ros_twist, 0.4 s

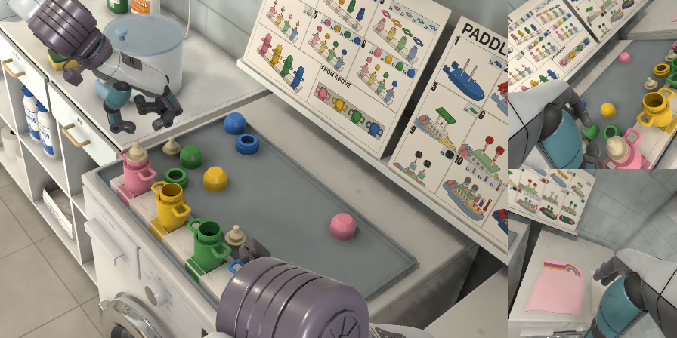R 769 -379 304, 1 0 -100, 100 0 1, 119, tips 21 -14 152, 30 130 154, 6 130 154. L 630 321 146, 1 1 -100, -100 -3 -1, 16, tips 24 -32 134, 26 -81 135, 9 -54 86. Camera 531 -653 912, 23 71 -66, 96 -26 6

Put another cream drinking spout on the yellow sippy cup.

right_twist: {linear: {x: 0.000, y: 0.000, z: 0.000}, angular: {x: 0.00, y: 0.00, z: 0.00}}
right_gripper: {position: 0.119}
right_thumb: {thumb_x: 0.000, thumb_y: 0.000, thumb_z: 0.000}
right_index: {index_x: 0.000, index_y: 0.000, index_z: 0.000}
right_middle: {middle_x: 0.000, middle_y: 0.000, middle_z: 0.000}
left_twist: {linear: {x: 0.115, y: 0.169, z: -0.117}, angular: {x: 0.00, y: 0.00, z: 0.26}}
left_gripper: {position: 0.016}
left_thumb: {thumb_x: 0.001, thumb_y: -0.005, thumb_z: -0.002}
left_index: {index_x: 0.000, index_y: 0.000, index_z: 0.000}
left_middle: {middle_x: 0.000, middle_y: 0.001, middle_z: 0.010}
